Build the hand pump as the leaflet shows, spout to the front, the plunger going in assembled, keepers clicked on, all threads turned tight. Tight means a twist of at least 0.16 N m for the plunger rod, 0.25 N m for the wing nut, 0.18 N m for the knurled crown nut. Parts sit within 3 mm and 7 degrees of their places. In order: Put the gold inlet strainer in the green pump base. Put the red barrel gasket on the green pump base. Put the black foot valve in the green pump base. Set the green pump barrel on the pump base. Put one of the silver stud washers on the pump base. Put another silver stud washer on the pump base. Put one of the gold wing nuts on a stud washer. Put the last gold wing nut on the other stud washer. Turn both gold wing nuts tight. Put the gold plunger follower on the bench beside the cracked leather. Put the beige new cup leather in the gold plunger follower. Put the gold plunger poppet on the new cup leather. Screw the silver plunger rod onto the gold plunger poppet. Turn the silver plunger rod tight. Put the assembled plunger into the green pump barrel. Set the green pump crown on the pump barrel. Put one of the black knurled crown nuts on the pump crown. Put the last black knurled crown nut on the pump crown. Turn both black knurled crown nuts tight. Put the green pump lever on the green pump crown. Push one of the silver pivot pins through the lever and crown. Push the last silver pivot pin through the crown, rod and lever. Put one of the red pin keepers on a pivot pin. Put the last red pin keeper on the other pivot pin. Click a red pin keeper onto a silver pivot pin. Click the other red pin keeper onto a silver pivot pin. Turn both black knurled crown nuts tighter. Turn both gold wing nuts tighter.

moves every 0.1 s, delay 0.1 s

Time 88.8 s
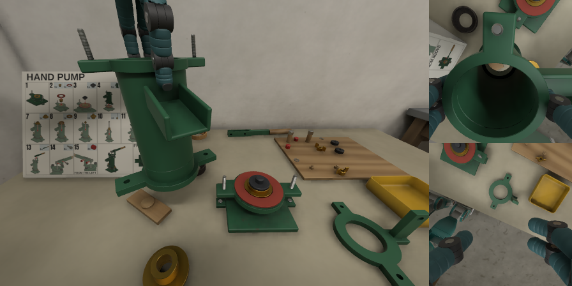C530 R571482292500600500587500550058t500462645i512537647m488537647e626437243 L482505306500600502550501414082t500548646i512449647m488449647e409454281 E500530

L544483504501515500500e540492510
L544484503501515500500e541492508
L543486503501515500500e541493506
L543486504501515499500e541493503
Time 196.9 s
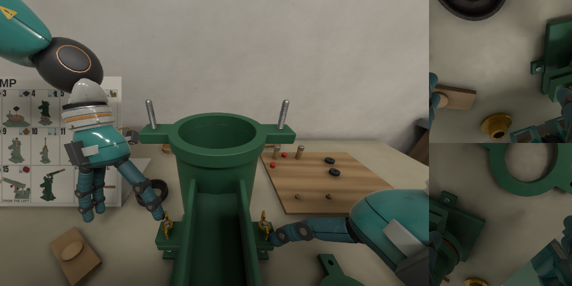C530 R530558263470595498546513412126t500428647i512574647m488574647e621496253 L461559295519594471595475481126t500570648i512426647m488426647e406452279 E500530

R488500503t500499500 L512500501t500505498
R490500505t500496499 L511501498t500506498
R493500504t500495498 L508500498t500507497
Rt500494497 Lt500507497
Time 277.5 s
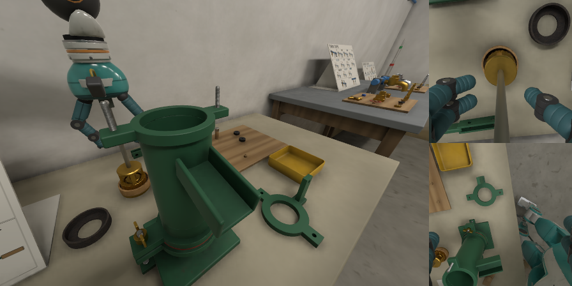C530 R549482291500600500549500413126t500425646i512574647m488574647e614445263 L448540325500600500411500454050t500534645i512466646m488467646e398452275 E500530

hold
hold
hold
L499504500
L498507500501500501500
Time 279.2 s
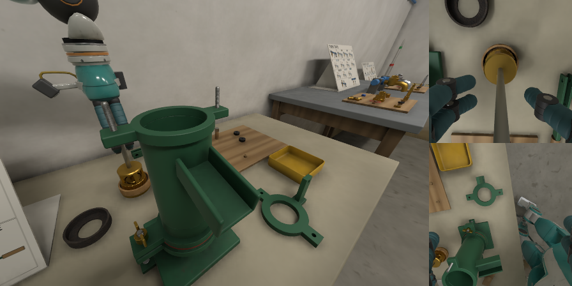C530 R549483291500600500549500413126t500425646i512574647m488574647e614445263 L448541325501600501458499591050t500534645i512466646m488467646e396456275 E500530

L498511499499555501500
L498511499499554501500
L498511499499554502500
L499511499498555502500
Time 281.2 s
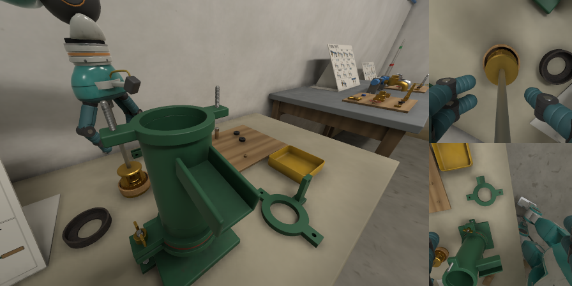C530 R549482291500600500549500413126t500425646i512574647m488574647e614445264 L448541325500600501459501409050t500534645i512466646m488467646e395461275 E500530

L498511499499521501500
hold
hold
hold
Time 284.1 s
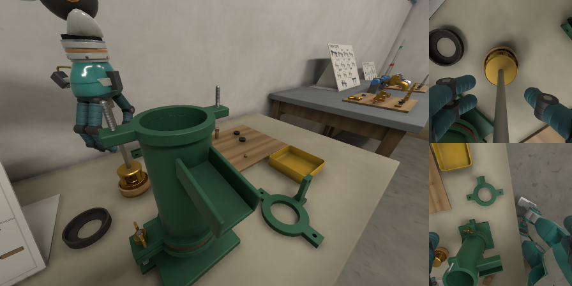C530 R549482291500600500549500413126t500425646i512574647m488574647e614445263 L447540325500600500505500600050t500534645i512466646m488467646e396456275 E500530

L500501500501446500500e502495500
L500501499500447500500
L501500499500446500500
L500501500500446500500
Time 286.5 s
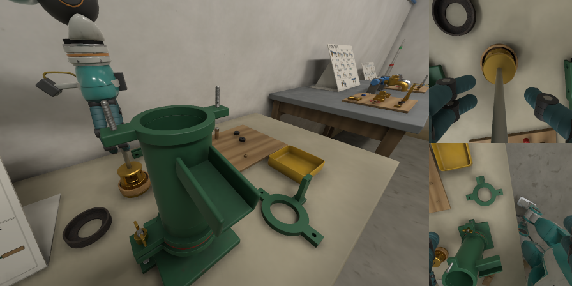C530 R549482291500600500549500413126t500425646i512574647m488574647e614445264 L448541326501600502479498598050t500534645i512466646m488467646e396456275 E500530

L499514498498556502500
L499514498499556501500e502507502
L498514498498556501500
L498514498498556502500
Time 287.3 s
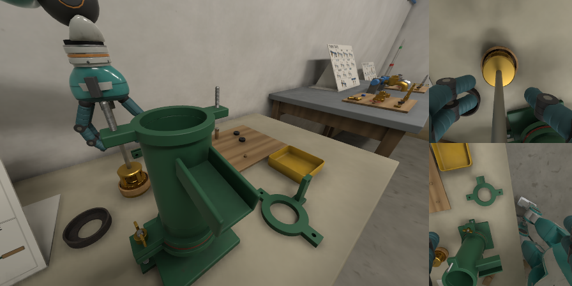C530 R549483291500600500549500413126t500425646i512574647m488574647e614445264 L448541326502600501597498522050t500534645i512466646m488467646e396459275 E500530

L498514498499555502500e502506502
L498514498499556501500e501507502
L498514498498556501500
L498514498498556502500
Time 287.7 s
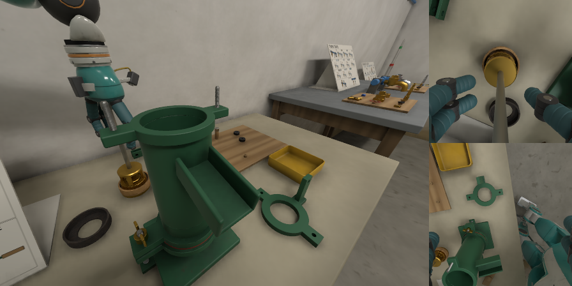C530 R549482291500600500549500413126t500425646i512574647m488574647e614445264 L448541325501600501583500444050t500534645i512466646m488467646e396459275 E500530

L498514498498556502500
L498514498498555501500
L498514498498555501500
L498514498498556501500e502506501
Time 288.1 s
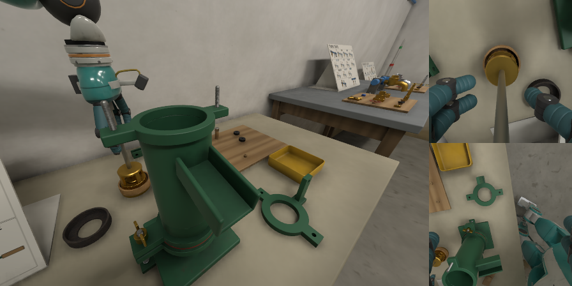C530 R549482291500600500549500413126t500425646i512574647m488574647e614445264 L448541325500600501505501400050t500534645i512466646m488467646e395461275 E500530

L498514499498555501500e502505502
L498514499498547501500
L498514498498536501500
L498514498498521501500
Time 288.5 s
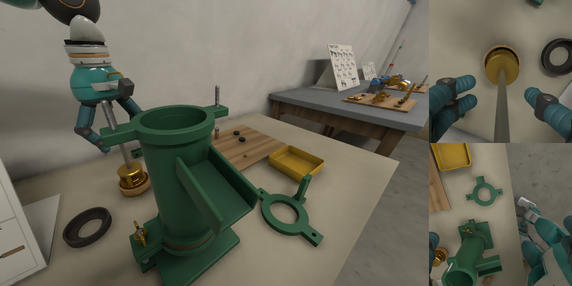C530 R549482291500600500549500413126t500425646i512574647m488574647e614445264 L448541325501600501445502417050t500534645i512466646m488467646e395461275 E500530

hold
hold
L498509499
L498504499
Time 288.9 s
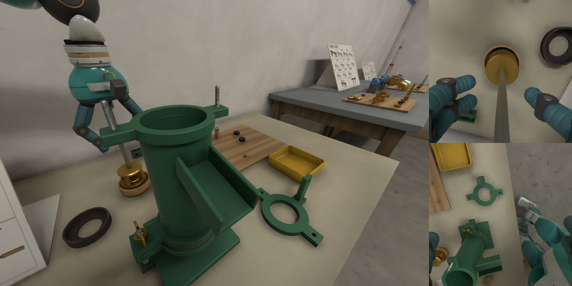C530 R549482291500600500549500413126t500425646i512574647m488574647e614445264 L448541325501600501436502423050t500534645i512466646m488467646e395461275 E500530

L498501499
L499499499500498501500
L499499500500487501500
L499500500499473500500
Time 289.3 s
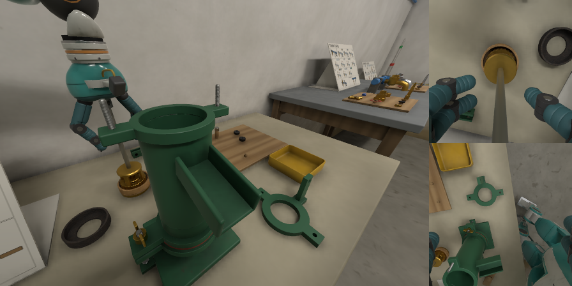C530 R549482291500600500549500413126t500425646i512574647m488574647e614445263 L447540325499600501443500418050t500534645i512466646m488467646e395460274 E500530

L500501500500460500500
L500501500500451500500e502497500
L500501499500447500500
L500501500500446500500
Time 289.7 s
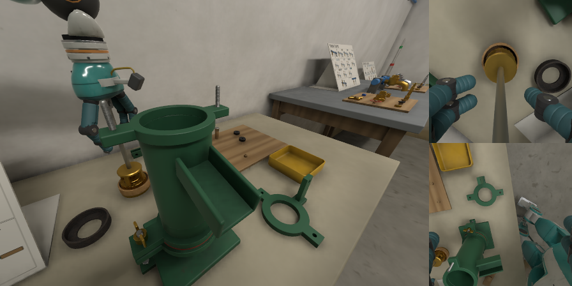C530 R549482291500600500549500413126t500425646i512574647m488574647e614445263 L447540325499600500499500400050t500534645i512466646m488467646e395460275 E500530

L500503500500446499500
L500502500500446499500e501497501
L500501499500446500500
L500501499500446500500
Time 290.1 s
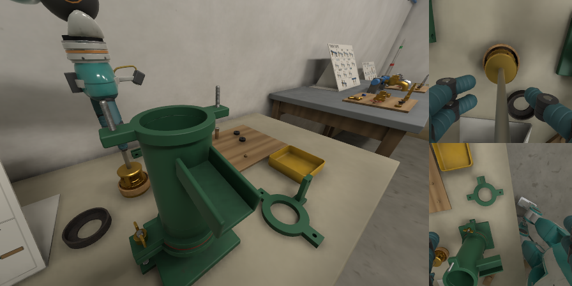C530 R549482291500600500549500413126t500425646i512574647m488574647e614445263 L447540325500600500572500431050t500534645i512466646m488467646e395459275 E500530

L500501500500446500500
L500502500500446500500e503496501
L500502500500446500500
L500501500500446500500
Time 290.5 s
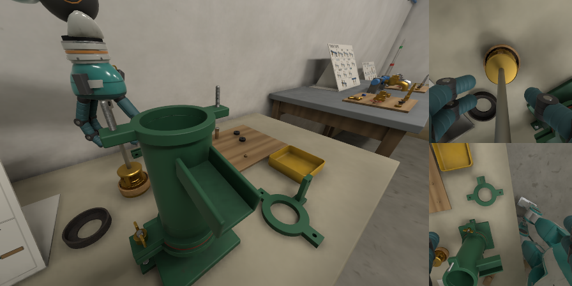C530 R549482291500600500549500413126t500425646i512574647m488574647e614445263 L447540325500600500600500506050t500534645i512466646m488467646e396457275 E500530

L500502499500446500500
L500501500500446500500
L500501500500446500500e502495501
L500501500500446500500
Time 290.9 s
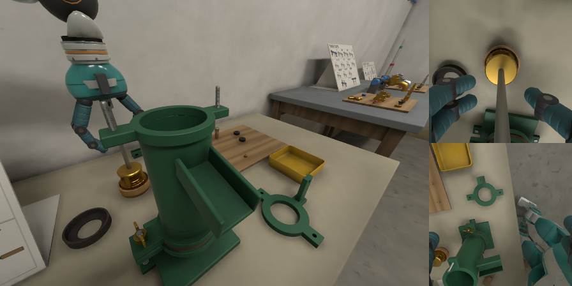C530 R549482291500600500549500413126t500425646i512574647m488574647e614445263 L447540325501600500555500584050t500534645i512466646m488467646e396456275 E500530

L501500500500446500500
L500500500500446500500
L500501500500446500500
L500501500500446500500e503494501
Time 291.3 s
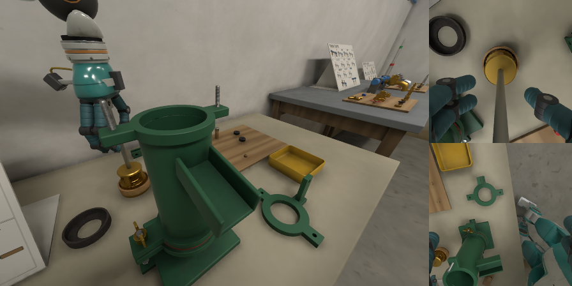C530 R549482291500600500549500413126t500425646i512574647m488574647e614445263 L447540325500600500476500597050t500534645i512466646m488467646e397454275 E500530

L500501500500446500500
L500500499500446500500
L500500499500446500500
L500500500500446500500e504494501
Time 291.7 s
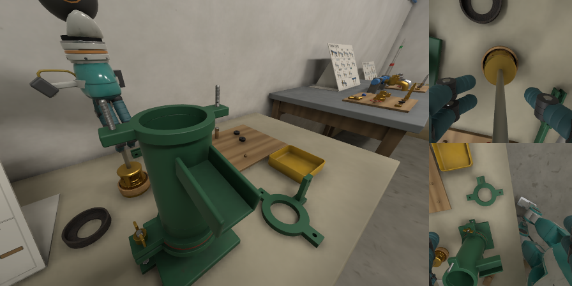C530 R549482291500600500549500413126t500425646i512574647m488574647e614445263 L447540325500600501412500548050t500534645i512466646m488467646e398452275 E500530

L500501500500446500500
L501501500500447500500
L501501500500455500500
L500501500500465500500
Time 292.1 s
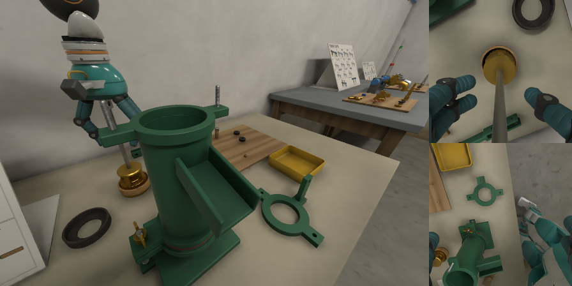C530 R549482291500600500549500413126t500425646i512574647m488574647e614445263 L447540325500600500402500480050t500534645i512466646m488467646e399450275 E500530

L500505500500480500500
L500509500
L499511499
L499513499499503500500
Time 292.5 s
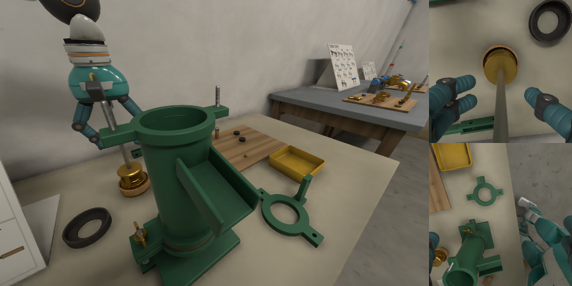C530 R549482291500600500549500413126t500425646i512574647m488574647e614445264 L448541325500600501410501457050t500534645i512466646m488467646e400450276 E500530

L499514499499514501500
L498515498499528501500
L498515498498542501500
L498515498498551502500e502509503
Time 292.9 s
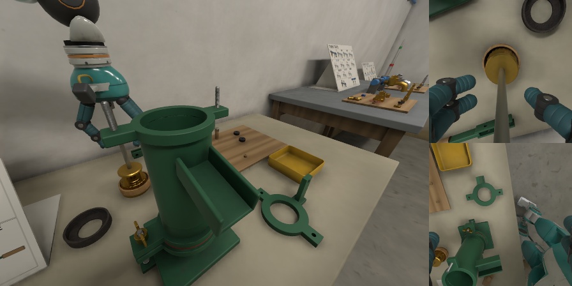C530 R549483291500600500549500413126t500425646i512574647m488574647e614446264 L448541326501600502400501493050t500534645i512466646m488467646e399452276 E500530

L498515498499555502500e501508502
L498515498499556502500e500510502
L498515498498555502500e500511503
L499515498498555502500e500511503
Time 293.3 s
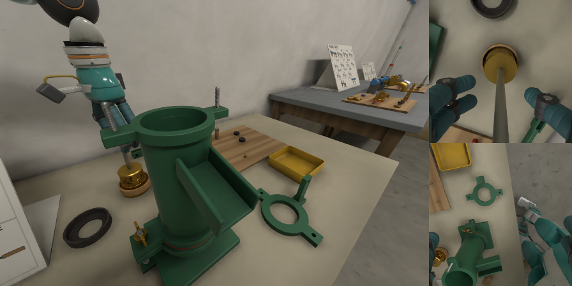C530 R549483291500600500549500413126t500425646i512574647m488574647e614446264 L448541326501600502420500561050t500534645i512466646m488467646e398453276 E500530

L499515498498556501500e500511502
L498515498498556501500e501510502
L498515499499556502500
L499515499499555502500
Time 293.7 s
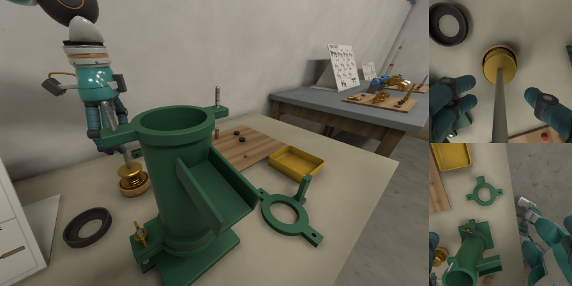C530 R549483291500600500549500413126t500425646i512574647m488574647e614445264 L448541326501600502501498600050t500534645i512466646m488467646e397455276 E500530

L499515498498556501500
L498515498498556502500
L498515498499555502500
L499515498498555502500
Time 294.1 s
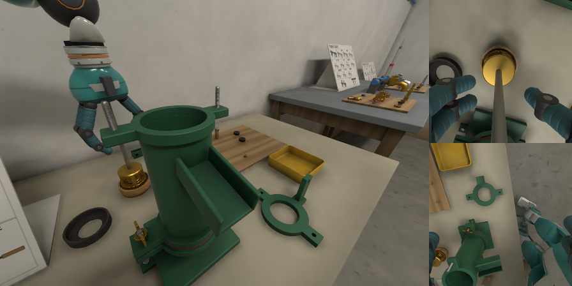C530 R549483291500600500549500413126t500425646i512574647m488574647e614445264 L448542326501600502567498575050t500534645i512466646m488467646e396457275 E500530

L499515498498556502500e503507503
L498515498498556502500
L498515498498556502500
L498515498498556502500
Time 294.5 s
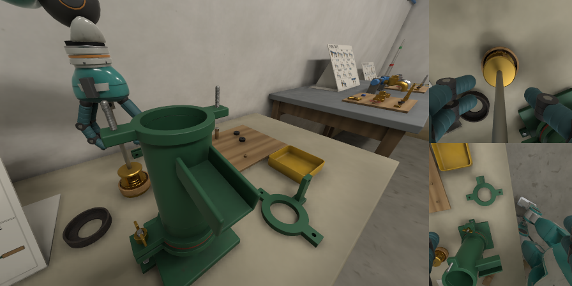C530 R549482291500600500549500413126t500425646i512574647m488574647e614445264 L448542326501600501600499502050t500534645i512466646m488467646e396458276 E500530

L498515498498556501500
L499515498498555501500
L498515498499555502500e502506502
L498515498498556502500
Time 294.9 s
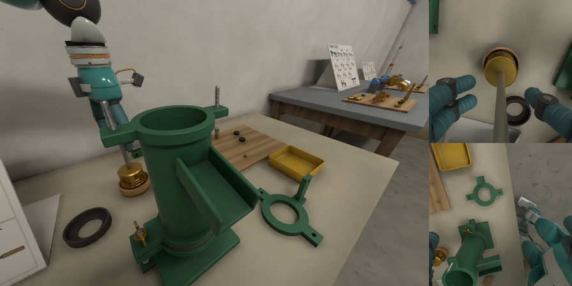C530 R549482291500600500549500413126t500425646i512574647m488574647e614445264 L448542326501600501569500428050t500534645i512466646m488467646e396460275 E500530

L498515498498556501500
L498515498498556501500
L498515498498555502500
L498514498498554502500
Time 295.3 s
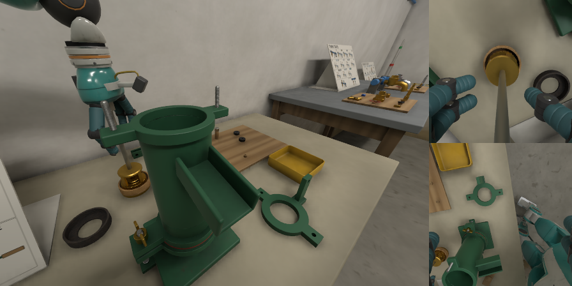C530 R549482291500600500549500413126t500425646i512574647m488574647e614445264 L448542326500600502493502400050t500534645i512466646m488467646e395460275 E500530

L498514498498546501500e502506501
L498515498498536501500e502505502
L498514498498521501500
L498514498498508501500
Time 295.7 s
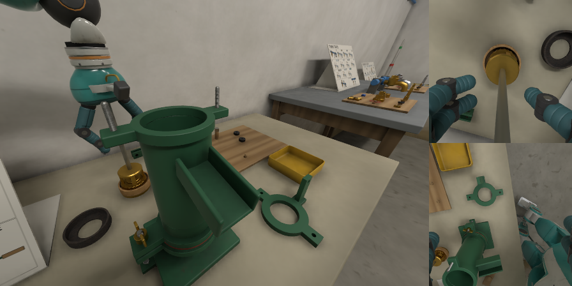C530 R549482291500600500549500413126t500425646i512574647m488574647e614445264 L448542325501600502437502422050t500534645i512466646m488467646e395461275 E500530

hold
hold
L498509499
L498504499
L498501499
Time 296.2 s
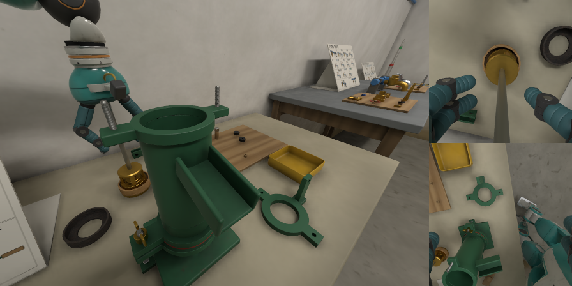C530 R549482291500600500549500413126t500425646i512574647m488574647e614445264 L448541325500600501435501424050t500534645i512466646m488467646e395460275 E500530

L498499499499498501500
L499499500500486500500
L500500500500473500500
L500501499500460500500
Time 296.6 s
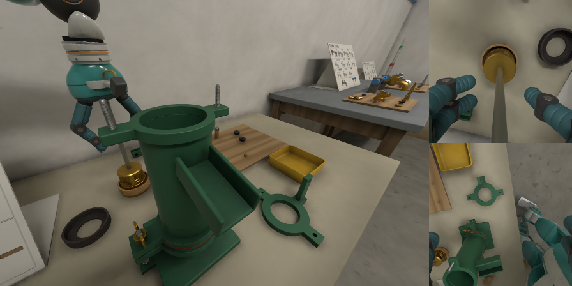C530 R549482291500600500549500413126t500425646i512574647m488574647e614445263 L447540325500600501443500418050t500534645i512466646m488467646e395460275 E500530

L500501500500450500500
L500501500500446500500e503496501
L500502500500445500500
L500502500500445500500
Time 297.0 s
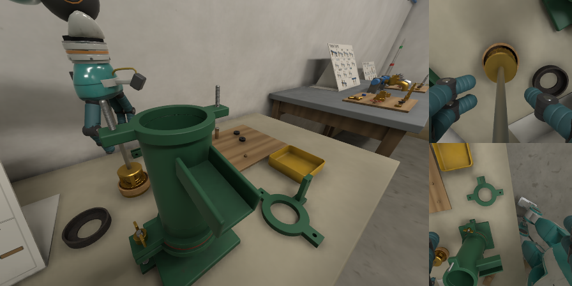C530 R549482291500600500549500413126t500425646i512574647m488574647e614445263 L447540325499600500510500400050t500534645i512466646m488467646e396459275 E500530

L500503499500445499500
L500502499500445499500e501496500
L500501500500445500500
L500501500500445500500
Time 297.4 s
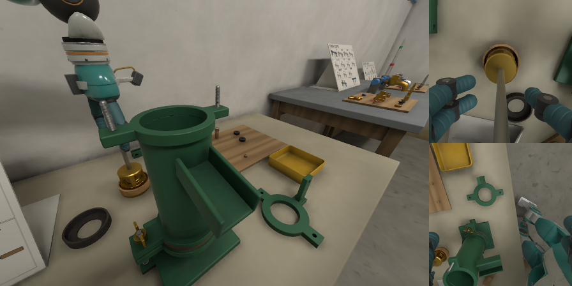C530 R549482291500600500549500413126t500425646i512574647m488574647e614445263 L447541324500600500581500441050t500534645i512466646m488467646e396458275 E500530

L500502499500445500500
L500502500500445500500
L500501500500445500500e502495501
L500501500500444500500
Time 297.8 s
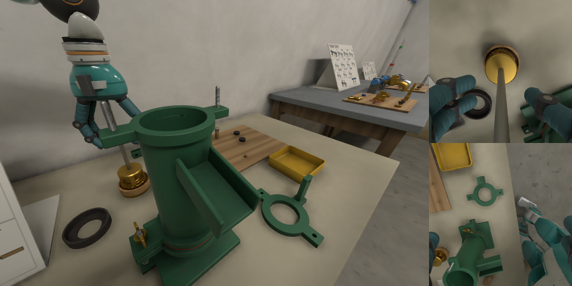C530 R549482291500600500549500413126t500425646i512574647m488574647e614445263 L447541325500600500598500520050t500534645i512466646m488467646e396457275 E500530

L500500500500445500500
L500501499500445500500
L500501500500447500500e503495500
L500501500500455500500
